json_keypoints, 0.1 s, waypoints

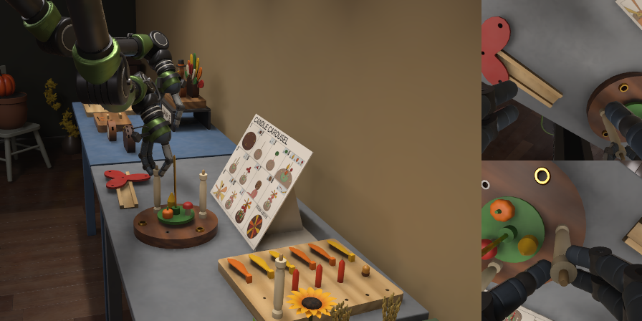R 501 47 159, 0 1 -100, -13 99 1, 11, tips 0 -16 144, 12 12 145, -12 13 146. L 664 191 249, -13 -3 -99, 5 -100 3, 75, tips 0 47 145, 12 -46 147, -12 -45 147. Base. Camera -458 -1070 685, 72 61 -32, 65 -76 3
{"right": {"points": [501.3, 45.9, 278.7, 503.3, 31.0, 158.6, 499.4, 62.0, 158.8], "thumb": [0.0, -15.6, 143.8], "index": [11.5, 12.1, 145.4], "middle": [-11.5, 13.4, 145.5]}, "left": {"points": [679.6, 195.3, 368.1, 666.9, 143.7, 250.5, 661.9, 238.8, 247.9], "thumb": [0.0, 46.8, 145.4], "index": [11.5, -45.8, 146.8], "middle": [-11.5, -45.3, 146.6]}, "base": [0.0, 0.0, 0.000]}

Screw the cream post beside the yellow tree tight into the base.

{"right": {"points": [501.3, 46.0, 278.9, 502.9, 33.2, 158.9, 499.6, 59.7, 159.0], "thumb": [0.0, -16.6, 143.8], "index": [11.5, 13.2, 145.4], "middle": [-11.5, 14.4, 145.5]}, "left": {"points": [680.1, 194.3, 367.5, 667.5, 142.6, 249.7, 662.4, 238.2, 247.3], "thumb": [0.0, 47.5, 145.4], "index": [11.5, -45.4, 146.8], "middle": [-11.5, -44.5, 146.6]}, "base": [0.1, -0.3, 0.000]}
